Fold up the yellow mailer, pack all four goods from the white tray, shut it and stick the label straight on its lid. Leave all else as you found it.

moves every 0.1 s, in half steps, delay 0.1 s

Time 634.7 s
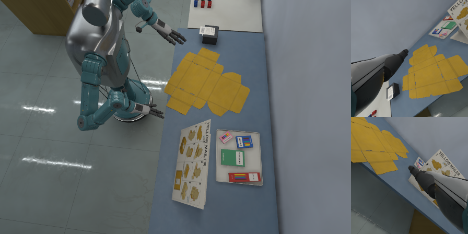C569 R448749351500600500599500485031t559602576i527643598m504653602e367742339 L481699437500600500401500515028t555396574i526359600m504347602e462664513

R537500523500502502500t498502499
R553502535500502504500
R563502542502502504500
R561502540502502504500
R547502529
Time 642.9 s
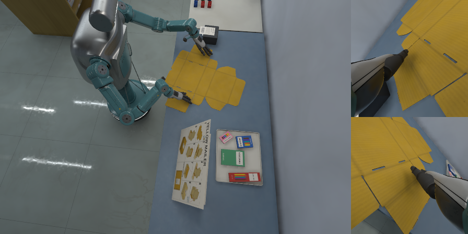C569 R491786391485599501598515490030t556604574i527643597m503654601e418759352 L535787496486599505408485538031t555396575i527357598m504345600e461759537

R490502514500482502500 L447502537i500499500m501504504
R490502512500482502500m503497504 L445502537i500500502
R490502512500482502500m503497503 L445502537
R490502512500484502500m503498502 L447502535m501504503
R492504512500486502500 L447502537
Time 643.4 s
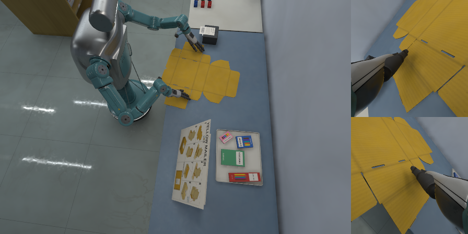C569 R488786394486599498599514506029t556604574i527643597m504654602e417759351 L519786507487599505408486538030t555396575i527356597m504346601e448766551

R492504510500488502500m502497503 L447502537m500503503
R490502508 L447502537m500504504
R490502506 L447502535
R490502506 L453502533
R490502506 L461504527m499503504
